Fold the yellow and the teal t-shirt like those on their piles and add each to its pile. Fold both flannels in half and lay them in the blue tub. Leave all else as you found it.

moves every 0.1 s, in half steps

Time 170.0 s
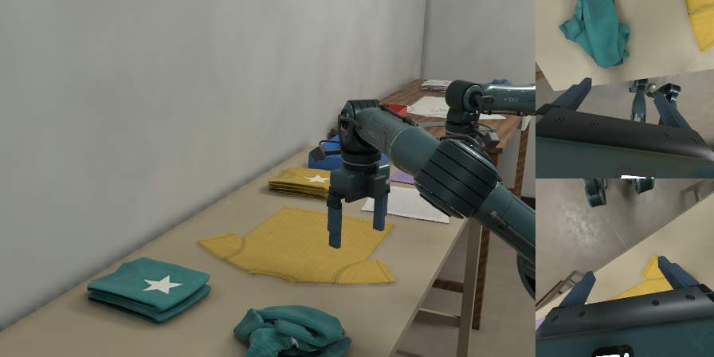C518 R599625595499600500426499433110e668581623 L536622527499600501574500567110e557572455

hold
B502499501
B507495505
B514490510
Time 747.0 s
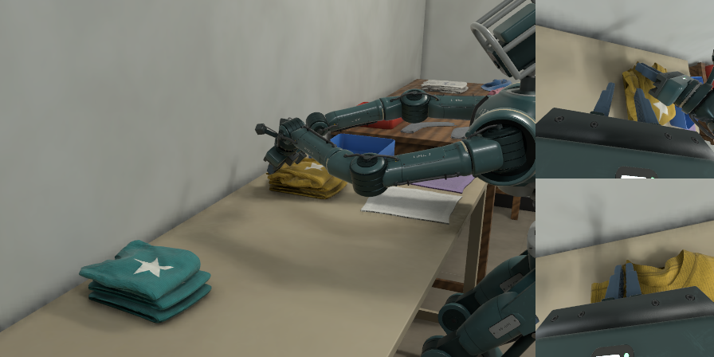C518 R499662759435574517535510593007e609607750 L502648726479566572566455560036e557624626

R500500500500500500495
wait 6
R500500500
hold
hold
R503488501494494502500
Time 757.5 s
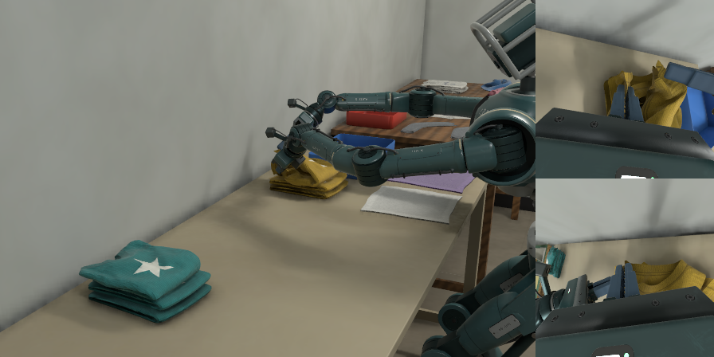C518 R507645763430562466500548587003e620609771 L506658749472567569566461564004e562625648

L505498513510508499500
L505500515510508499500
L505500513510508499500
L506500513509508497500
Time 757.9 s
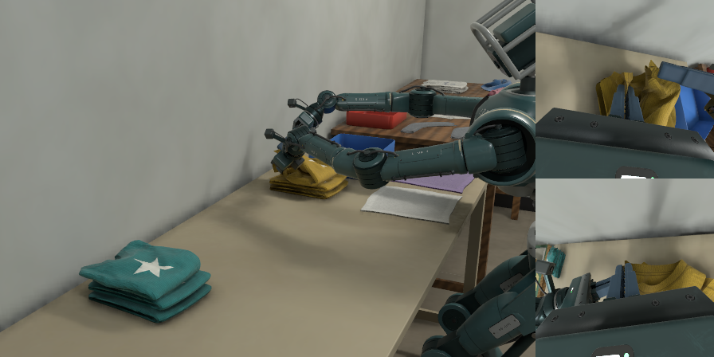C518 R507645763430562466500548587003e620609771 L507658752477563575569457558004e563627649

L504502511509508497500
L504502511510508499500
L504504511508506499500
L504506511508506497500
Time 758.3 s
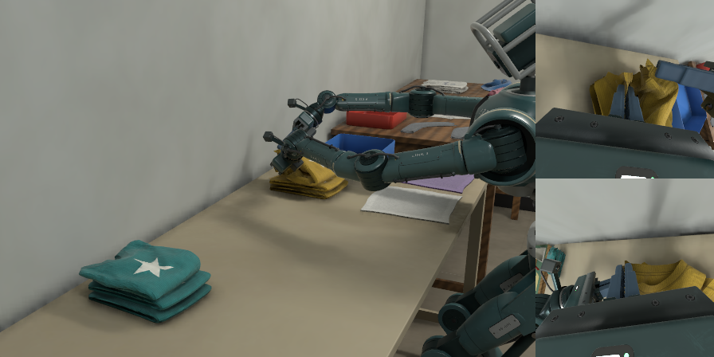C518 R507645763430562466500548587003e620609771 L508658754482558579571452551004e564628651

L504504511508506497500
L504506511506506498500
L503506509506506498500
L503506509508506497500
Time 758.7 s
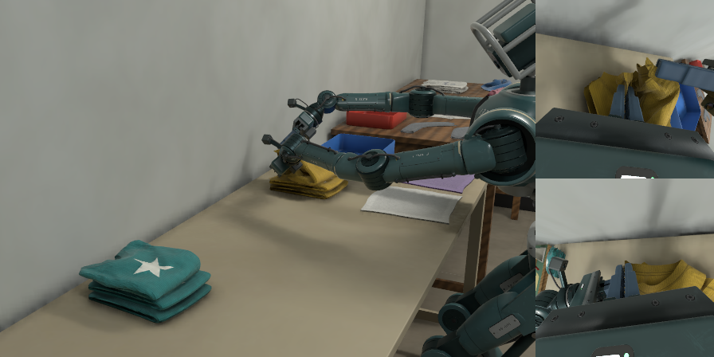C518 R507645763430562466500548587003e620609771 L509660757487555583573449545004e566629655

L503504508506506498500
hold
hold
hold
L500500500
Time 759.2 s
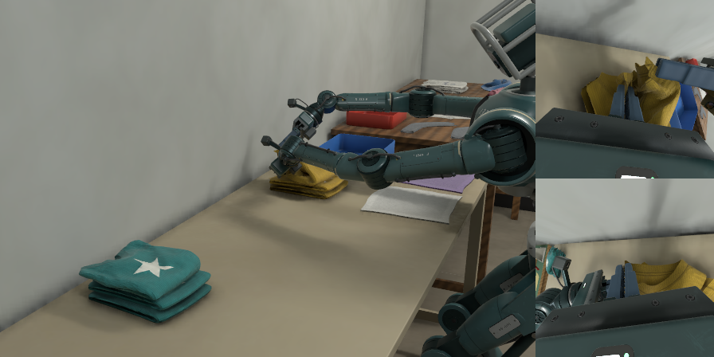C518 R507645763430562466500548587003e620609771 L509660757489553584573447543004e567629657

L500500500500500500513
hold
hold
hold
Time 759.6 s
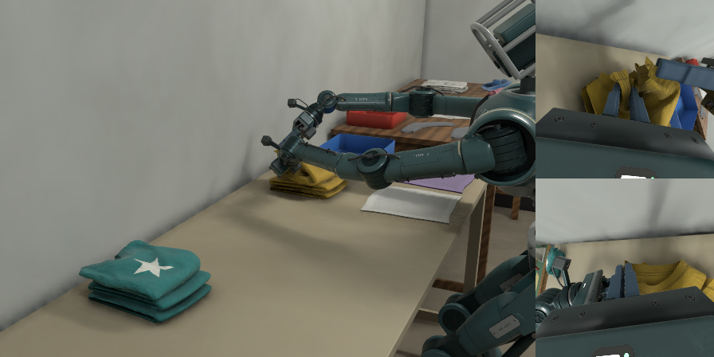C518 R507645763430562466500548587003e620609771 L509660757489553584573447543017e567629657

hold
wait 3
L500500500500500500503
L499490496501500502503
L497478492503498501500
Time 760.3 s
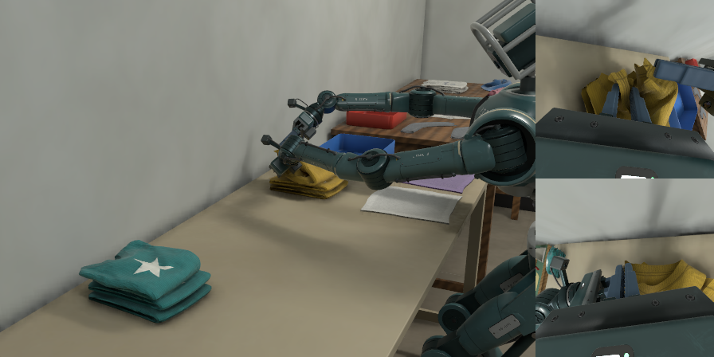C518 R507645763430562466500548587003e620609771 L509658757488553584574448543020e566629656

L497472486e484494472
L496474482500498500500
L493476475497498499500
L493478468496498499503
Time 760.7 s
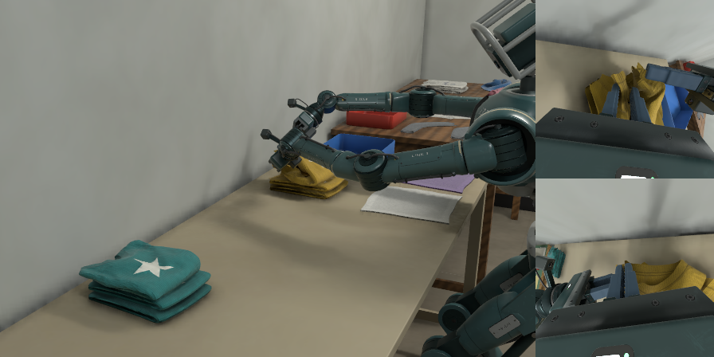C518 R507645763430562466500548587003e620609771 L508653752487553584572448545023e563628650

L490478463494498500500
L491482461495496498500
L490486459495496498500
L491490456493496498500
